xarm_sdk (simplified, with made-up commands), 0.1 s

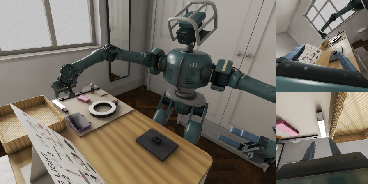R 584 -514 911, -7 -62 -78, 100 -8 -2, 44. L 483 301 965, 10 -98 16, -59 -18 -79, 110. Base. Camera 1015 248 1334, -76 -46 -45, -54 84 4
right.set_servo_cartesian([583.5, -514.3, 910.6, -178.5, 38.8, 86.5])
right.set_gripper_position(337)
left.set_servo_cartesian([483.0, 300.7, 965.1, -78.7, -36.4, 178.9])
left.set_gripper_position(850)
base.move(0.0, 0.0, 0.0)

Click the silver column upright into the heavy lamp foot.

right.set_servo_cartesian([591.4, -522.3, 895.5, -180.2, 39.7, 82.9])
left.set_servo_cartesian([482.7, 300.6, 965.2, -78.9, -36.4, 178.9])
base.move(-0.2, -0.1, 0.0)
